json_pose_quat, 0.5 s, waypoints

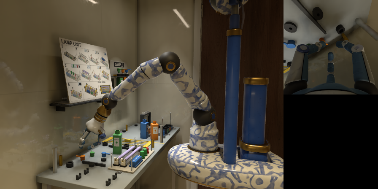R 595 246 93, 50 9 -86, 76 44 48, 33, tips 0 -24 146, 21 12 146, -21 12 146. Base. Camera -36 1140 430, 35 -93 -8, -94 -35 0
{"arm": {"position": [0.595, 0.246, 0.093], "rotation": [0.196, 0.500, 0.826, 0.171], "gripper": 0.033, "thumb": [0.000, -0.024, 0.146], "index": [0.021, 0.012, 0.146], "middle": [-0.021, 0.012, 0.146]}, "base": [0.000, 0.000, 0.000]}

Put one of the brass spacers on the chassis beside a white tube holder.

{"arm": {"position": [0.653, 0.289, 0.093], "rotation": [0.307, 0.136, 0.936, 0.101], "thumb": [0.000, -0.025, 0.146], "index": [0.020, 0.012, 0.146]}}
